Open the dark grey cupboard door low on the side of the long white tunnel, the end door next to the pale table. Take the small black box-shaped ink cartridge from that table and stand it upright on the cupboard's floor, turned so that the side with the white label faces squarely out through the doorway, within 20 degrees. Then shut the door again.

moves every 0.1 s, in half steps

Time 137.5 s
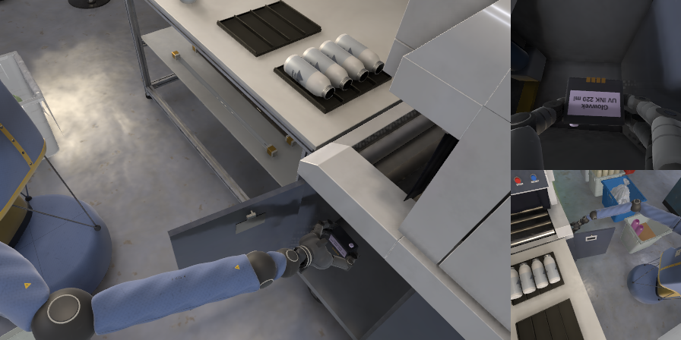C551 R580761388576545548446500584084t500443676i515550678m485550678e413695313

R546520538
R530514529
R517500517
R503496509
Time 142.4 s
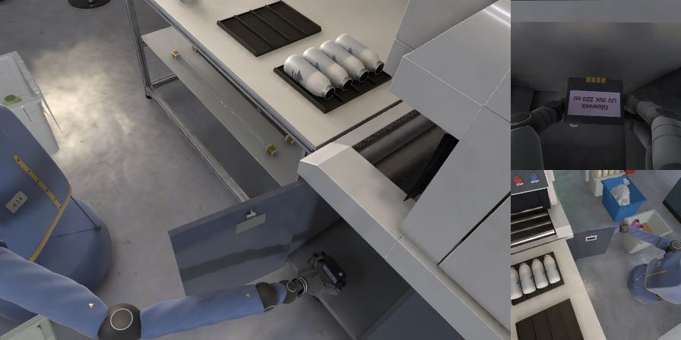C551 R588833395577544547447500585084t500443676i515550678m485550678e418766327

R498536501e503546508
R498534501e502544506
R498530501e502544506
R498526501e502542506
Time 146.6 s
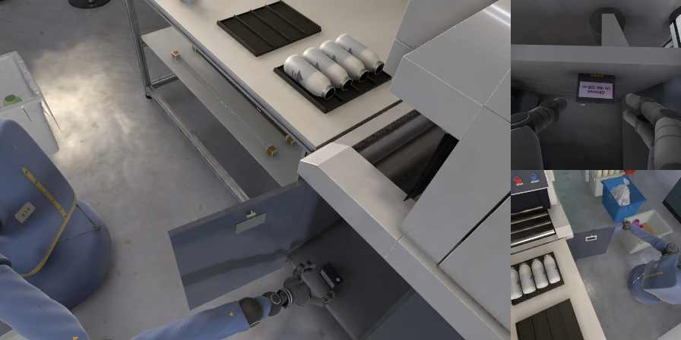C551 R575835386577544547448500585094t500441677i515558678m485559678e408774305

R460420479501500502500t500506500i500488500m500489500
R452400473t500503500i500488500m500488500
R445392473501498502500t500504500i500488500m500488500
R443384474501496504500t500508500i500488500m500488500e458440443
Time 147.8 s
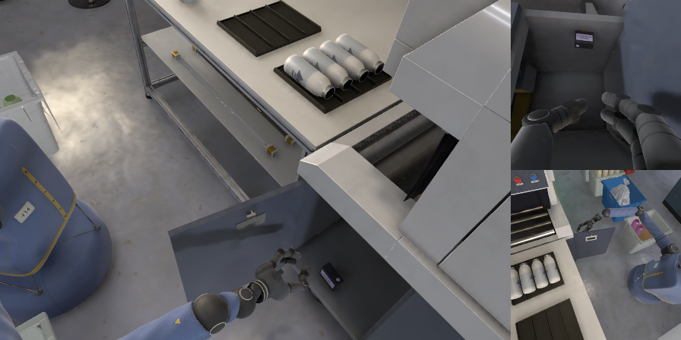C551 R543764371566545560436491577019t500477677i515519678m485519679e385736276

R466372478505484513500t500505498i500492498m500492498
R463370482501490515500t500502499i500498499m500498499
R460370489499496515500t500508499i500497499m500496499
R454374498497502516500t500511497i500494498m500494498
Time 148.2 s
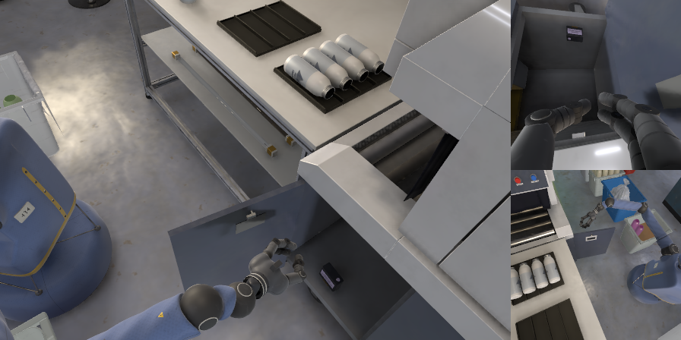C551 R535737366557550566432483572010t500482675i515514677m485514677e382721277

R445376506495508515500t500498501i500502501m500502501e483412517
R434382518490514514500t500497502m500505501e471408515
R426390530488520513500i500505502
R418406543487526511500t500499501
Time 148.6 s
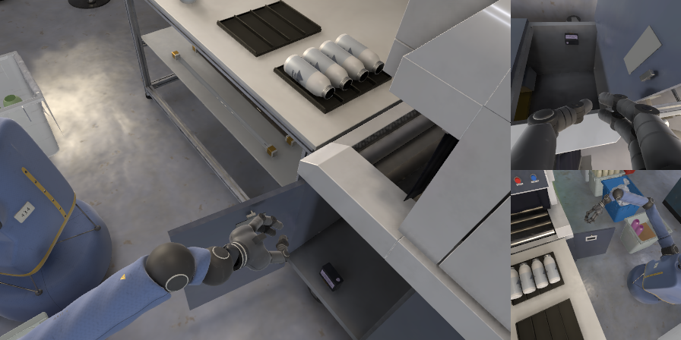C551 R521712369558559557442481579010t500482676i515515678m485516678e376702280

R409414555486530509500
R405432567486534507500i500501500
R401450577483536506500e479414542
R400474586483536506500e485414552
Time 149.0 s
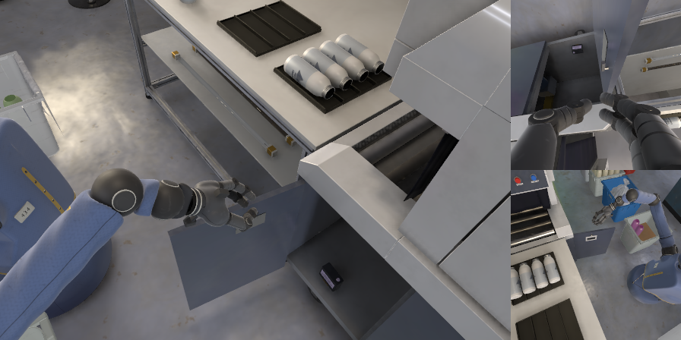C551 R501698382566566535465487593012t500482677i515516678m485517678e370685286

R402498587484536504500e495422562
R412536584484534504500e507436566
R424564577486530503500e515448565
R443586564491524503500e503446559
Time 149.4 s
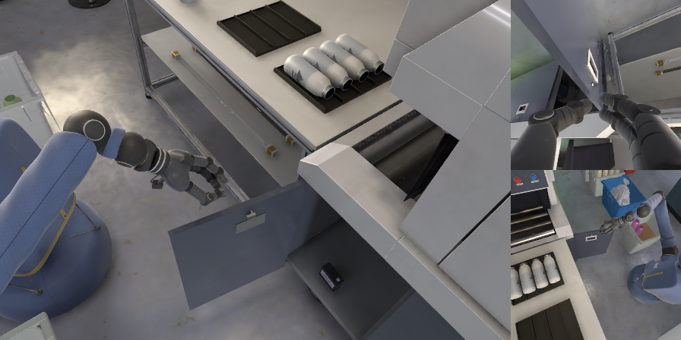C551 R482704399571569510489496599012t500482677i515517678m485517678e370670299

R461596544492516503500e482440549
R478588521494508502500e473452531
R490574502e484482508
R501556474500498500500e492516473
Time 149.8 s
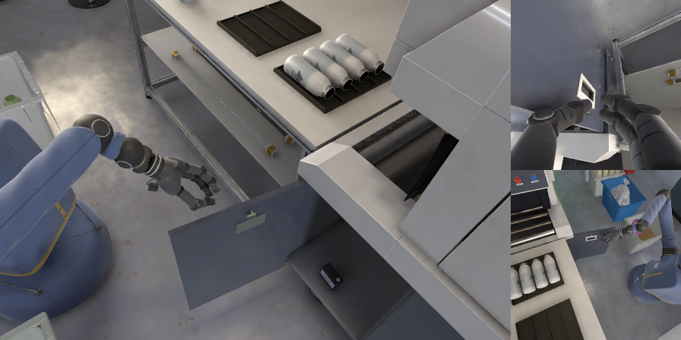C551 R476723404572570502498500600012t500482677i515517678m485517678e366660307

R508538452501496497500
R513516444500492496500
R520504439500492494500
R528500432502490493500
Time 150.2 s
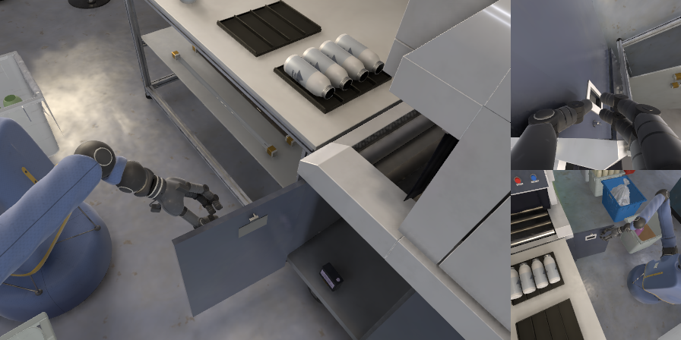C551 R479729392574567505493500600011t500483676i515517678m485517678e363668294

R538498424501490491500e481570420
R553498412500488489500e478578418
R568500407502486489500e475580422
R581498408504486488500t500499500e479576433
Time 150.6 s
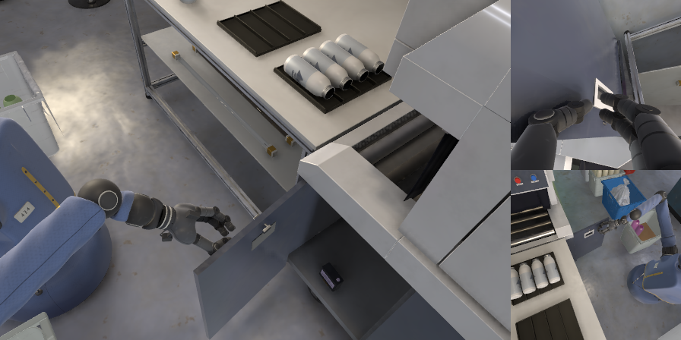C551 R491729373577562512485500599011t500483676i515517678m485517678e358683278

R590496415503484486500e489572447
R598498425503484486500e502566461
R605498433503486486500t500497501e516560475
R612498446503486486500e529552491
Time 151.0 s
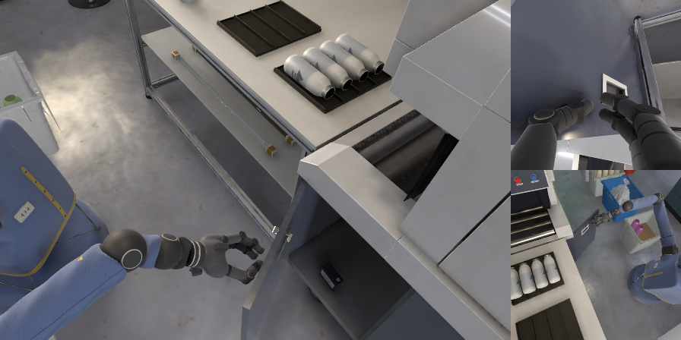C551 R512729357580555522474500596010t500484676i515517678m485517678e359695271

R619498458503486486500e543546506
R620498473505486485500t500496502e553540517
R620496483505486485500t500496502e563538526
R616496495503486486500e569536536
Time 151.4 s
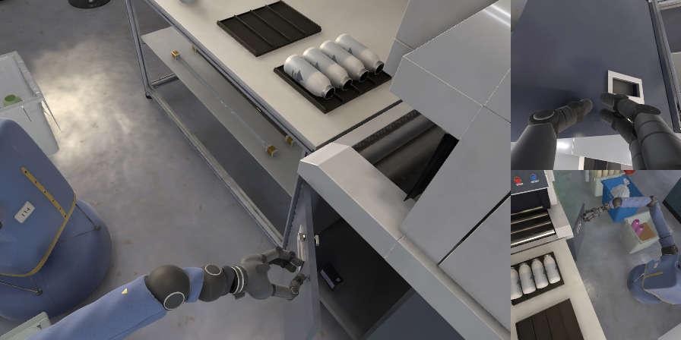C551 R538730349582548533463500593012t500482677i515517678m485517678e370703275

R606498505504488488500e571534542
R593498515505490490500e565532542
R577496518505492490500t500499500e558528540
R565494521503494490500t500501499
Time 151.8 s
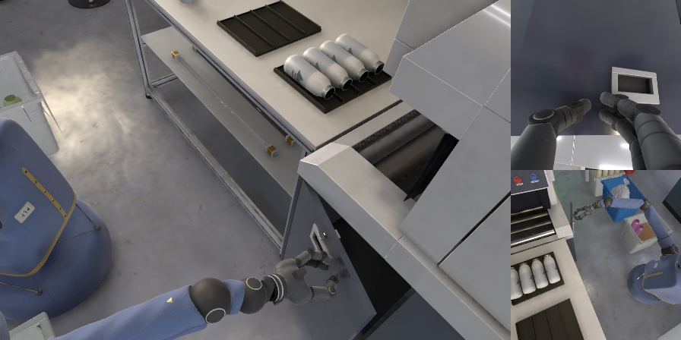C551 R559730351581541541455500589014t500480677i515517678m485517678e384708284

R557496521504494492500
R546496521504494494500
R539498520502496495500t500501500
R532496518500498496500
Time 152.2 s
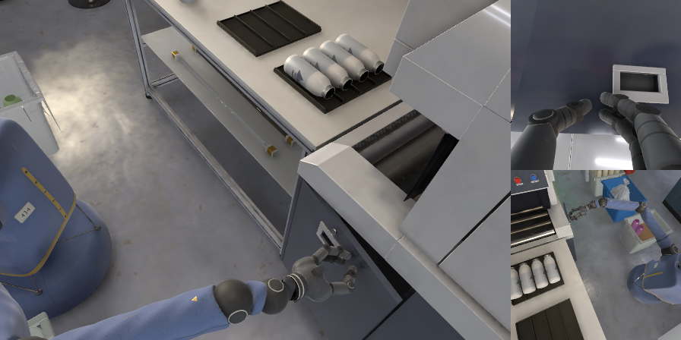C551 R570730355581537545451500587012t500482677i515517678m485517678e392711292

R528496517500498496500
R523496515501498497500
R520496514501498497500
R518496513501498497500
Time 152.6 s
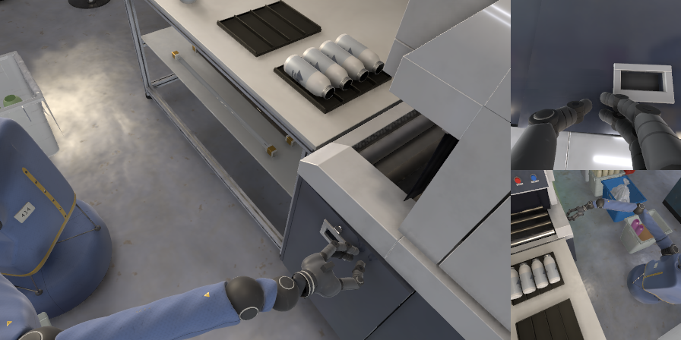C551 R576730358581535547449500586012t500482677i515517678m485517678e397713297

R516498513501498497500
R509498507
hold
Rm500500501
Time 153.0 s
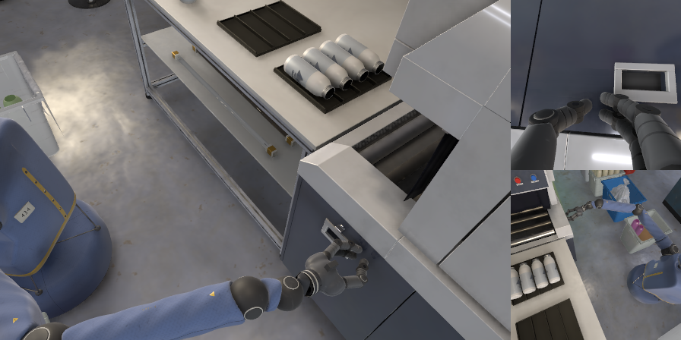C551 R578730359581534549448500586011t500482677i515517678m485516677e399714299

hold
R499496503t500495500i500504500m500506502
R487494494t500487500i500513500m500516501
R473492484t500482500i500518500m500524501
R454486468m500518500e462496454
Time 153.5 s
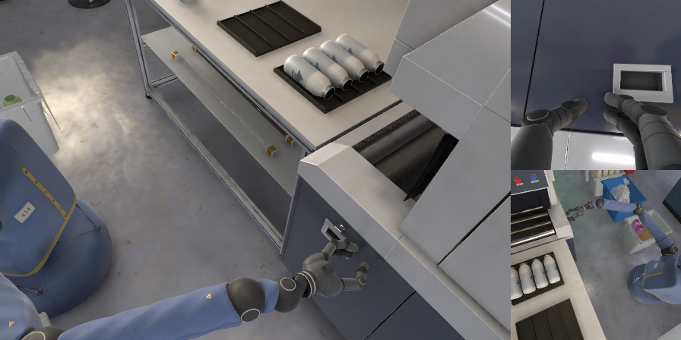C551 R575729357581534548449500586035t500471677i515527678m485529678e397714296

R440486460m500507500e449492444
R434484454
R438484459m500498500
R452488469
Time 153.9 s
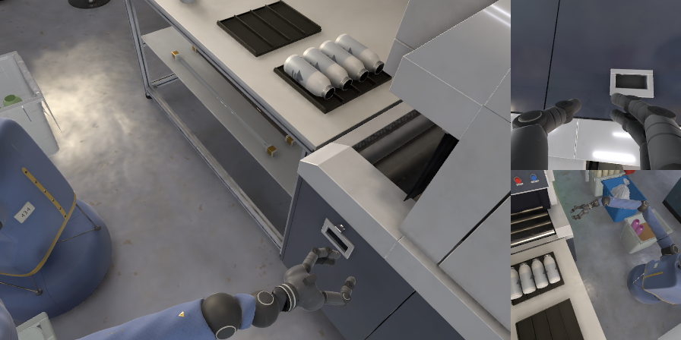C551 R562727348581534548449500586050t500463677i515535678m485536678e384712283

R469490480
R484494491
hold
R498496501
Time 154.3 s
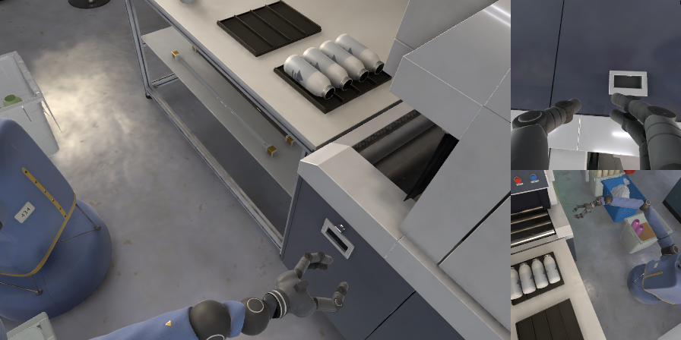C551 R558726345581534548449500586049t500463677i515535678m485536678e381712280

hold
hold
hold
hold
R500496506
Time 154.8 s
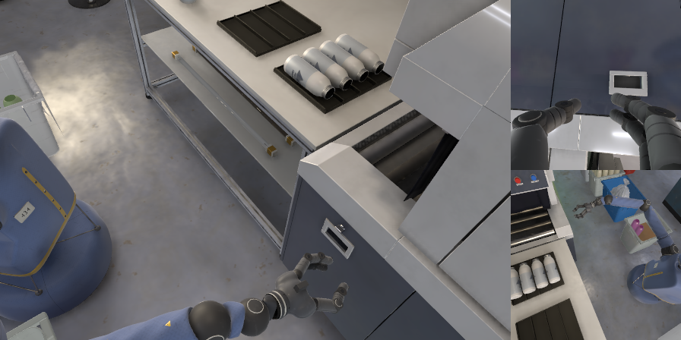C551 R558726345581534548449500586049t500463677i515535678m485536678e381712280

hold
hold
hold
hold
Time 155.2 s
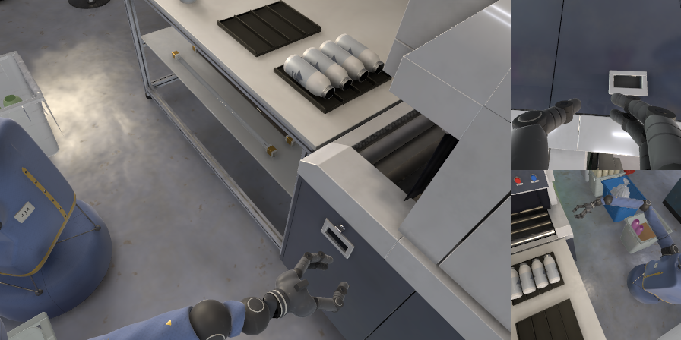C551 R558726345581534548449500586049t500463677i515535678m485536678e381712280

hold
hold
hold
hold
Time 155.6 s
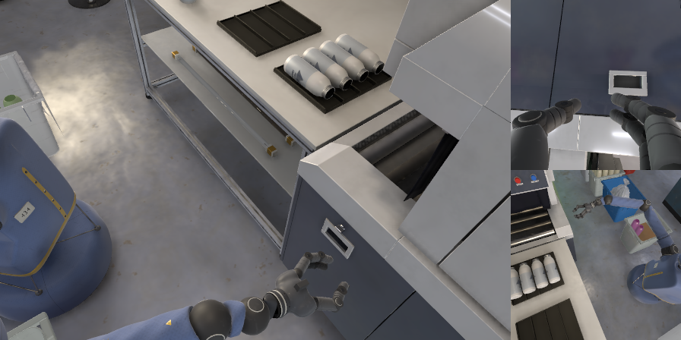C551 R558726345581534548449500586049t500463677i515535678m485536678e381712280

hold
hold
hold
hold
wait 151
done
